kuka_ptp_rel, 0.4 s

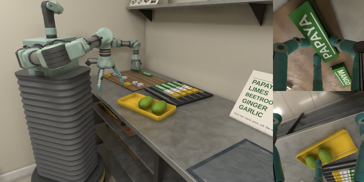R joints 100 31 -83 110 -120 122 129, 440 -109 188, 0 0 -100, 0 100 0, 142, tips 0 -82 147, 71 41 147, -71 41 147. L joints 70 86 -77 49 -117 100 -11, 302 773 38, 0 1 -100, 55 83 0, 39, tips 0 33 146, 21 -15 145, -19 -14 144. Torso joints 347. Base. Camera 907 -995 523, -30 88 -36, 95 32 0

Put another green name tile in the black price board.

R: PTP_REL {A1 -0.01, A2 -0.03, A3 -0.03, A4 -0.08, A5 0.00, A6 -0.01, A7 -0.05}
L: PTP_REL {A1 4.73, A2 -1.13, A3 1.42, A4 11.96, A5 -7.11, A6 6.90, A7 -20.28}
L: GRIP(23.4)
